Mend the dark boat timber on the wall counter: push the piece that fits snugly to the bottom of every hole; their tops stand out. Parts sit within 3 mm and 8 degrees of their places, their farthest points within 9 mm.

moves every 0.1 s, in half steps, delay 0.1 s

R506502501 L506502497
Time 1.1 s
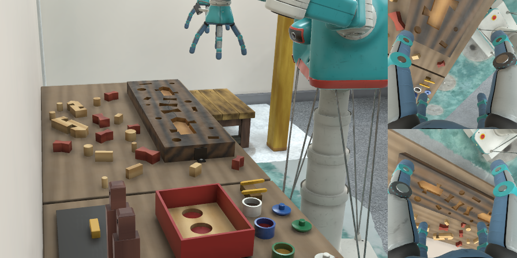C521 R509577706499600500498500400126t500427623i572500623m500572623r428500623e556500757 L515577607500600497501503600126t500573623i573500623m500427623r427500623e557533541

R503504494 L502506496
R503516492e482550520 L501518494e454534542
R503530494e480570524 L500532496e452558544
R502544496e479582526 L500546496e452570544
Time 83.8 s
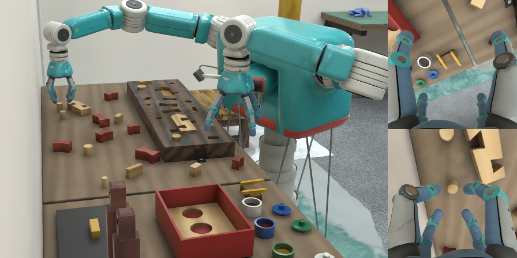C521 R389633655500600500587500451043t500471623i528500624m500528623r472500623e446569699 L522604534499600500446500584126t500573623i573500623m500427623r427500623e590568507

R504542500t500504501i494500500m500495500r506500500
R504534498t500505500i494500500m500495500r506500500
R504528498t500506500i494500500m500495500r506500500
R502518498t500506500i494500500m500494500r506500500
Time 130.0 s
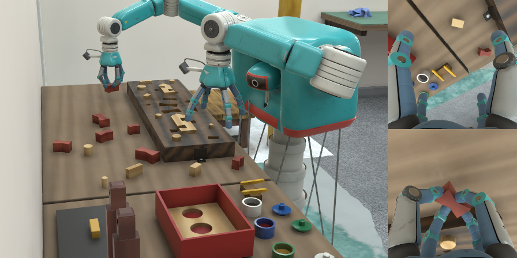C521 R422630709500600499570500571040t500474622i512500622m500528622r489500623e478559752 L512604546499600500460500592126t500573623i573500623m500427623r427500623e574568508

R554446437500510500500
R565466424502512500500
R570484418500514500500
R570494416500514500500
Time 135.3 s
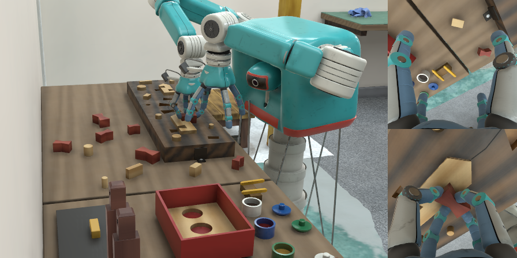C521 R495631622498600501596502528040t500474622i512500622m500528622r490500623e475548681 L512604547499600500461500592126t500573623i573500623m500427623r427500623e574568508

R502504496492500497500t500532479i463497467m498460474r538498462
R502506498492500497500t500533478i462497465m498459472r539498460
R502508498i462497465m498459472r539498460
R502510498500500500500i462497465m498459472r539498460
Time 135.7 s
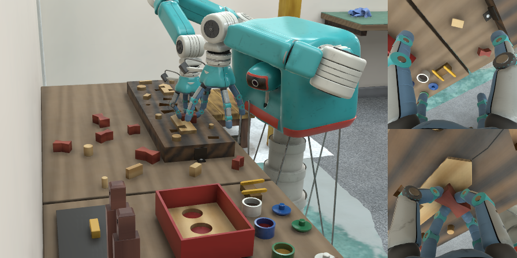C521 R495632623500600496596501528040t500475622i512500622m500528621r490500622e474549684 L512604547499600500461500592126t500573623i573500623m500427623r427500623e574568508

R504512498504500502500i462497465m498459472r539498460
R504514498i462497465m498459473r539498460
R502512498i462497465m498459473r539498461
Ri462497465m498459473r539497461
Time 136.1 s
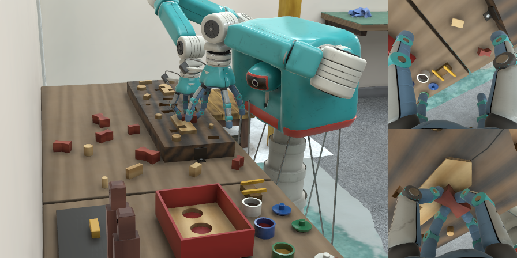C521 R495632623499600497596502528040t500475622i512500622m500528621r490500622e474549683 L512604547499600500461500592126t500573623i573500623m500427623r427500623e574568508

Ri462497465m498459473r539497461
Ri462497465m498459473r539497461
Ri462497465m498459472r539497460
R502510498t500518492i477498486m499476490r524498484
R502504498t500501500i499500500m500499500r501500500
R502502496t500499500i501500500m500501500r499500500
R502502496t500498500i502500500m500502500r498500500
Rt500497500i503500500m500503500r497500500
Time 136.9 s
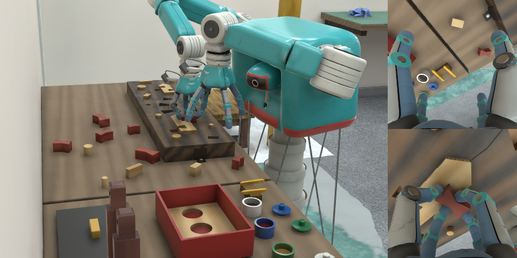C521 R495632623499600498596502528044t500472623i514500623m500530622r488500623e474549683 L512604547499600500461500592126t500573623i573500623m500427623r427500623e574568508

Rt500492500i512500500m500508501r488500500
R500496498t500491500i522500500m500509501r475500499
R500484498t500495500i524500500m500505501r473500499
R502476498t500501500i514500500m500500501r484500500
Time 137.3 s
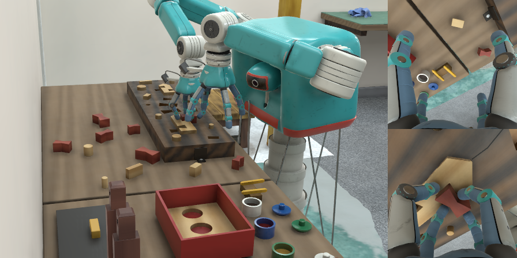C521 R495631623499600498596501528060t500464623i528500623m500537623r473500623e474548683 L512604546499600500461500592126t500573623i573500623m500427623r427500623e574568508

R502476496i503500500m500496500r496500500
R502482498i497500501r503500501
R500492498
hold
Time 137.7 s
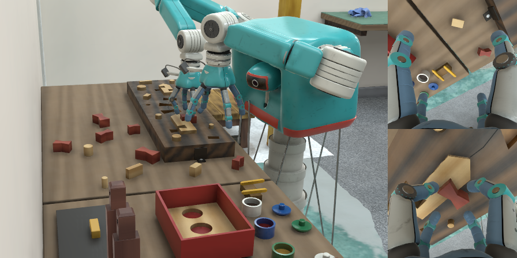C521 R495627623499600498596502528055t500466623i535500623m500535623r465500623e475546684 L512604546499600500461500592126t500573623i573500623m500427623r427500623e574568508

Ri499500500
hold
R502502498502492500500t500504501i494500500m500495500r505500500
R502502498504480498500
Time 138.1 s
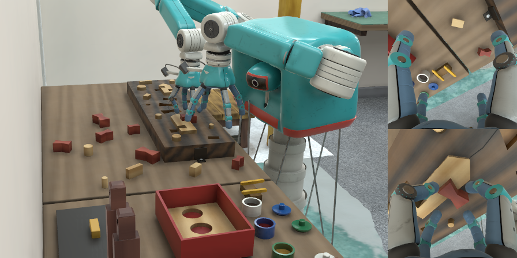C521 R495627622499600498595502530053t500467623i533500623m500533623r467500623e475546684 L512604546499600500461500592126t500573623i573500623m500427623r427500623e574568508

R502500498504474498500t500505500i494500500m500495500r505500500
R502500498502472498500t500506500i494500500m500495500r505500500
R502502498502470500500t500506500i494500500m500495500r505500500
R500502498500470500500t500505500i494500500m500495500r505500500
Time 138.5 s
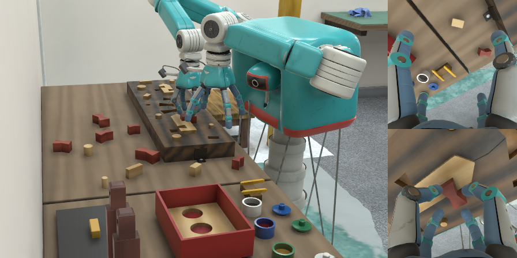C521 R495627623500600500587500549040t500474623i525500624m500527623r473500623e474548684 L512604547499600500461500592126t500573623i573500623m500427623r427500623e574568508

R500502498500470500500t500506500i494500500m500495500r505500500
R502500500500470500500t500506500i494500500m500495500r505500500
R502500498500470500500t500506500i494500500m500495500r505500500
R502502498500470500500t500506500i494500500m500495500r505500500
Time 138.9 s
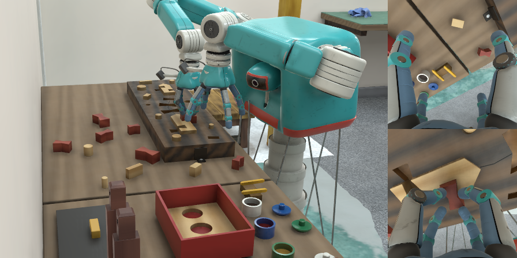C521 R495627623500600500574500567027t500481623i519500624m500521623r479500623e473550684 L512604546499600500461500592126t500573623i573500623m500427623r427500623e574568508

R502502498500472500500t500506500i494500500m500495500r505500500
R502502500500472500500t500506500i494500500m500495500r505500500
R502500500500470500500t500506500i493500500m500495500r505500500
R502500498500470500500t500506500i493500499m500495500r505500500
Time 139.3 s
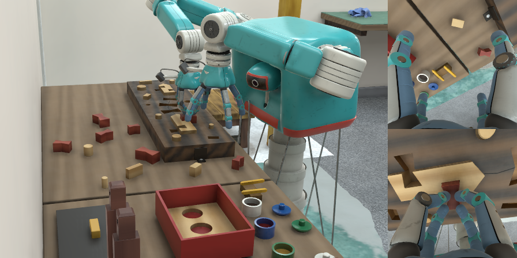C521 R495628623500600500557500582014t500488624i512500624m500516623r484500623e472551685 L512604546499600500461500592126t500573623i573500623m500427623r427500623e574568508

R502506498500476500500t500506500i493500499m500495500r506500500
R502512498t500506500i493500500m500494500r506500500
R502516498t500506500i494500500m500494500r506500500
R502518498m500494500r506500500
